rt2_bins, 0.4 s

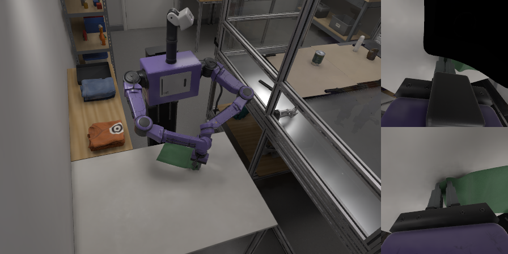R 505 1 15, -5 -6 -100, -61 -79 8, 14. L 406 73 15, -5 -6 -100, -61 -79 8, 6. Base. Camera 1357 -528 1329, -63 34 -70, 41 91 7

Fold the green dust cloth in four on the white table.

0 128 128 132 129 127 128 232 127 127 132 129 125 128 255 128 128 128
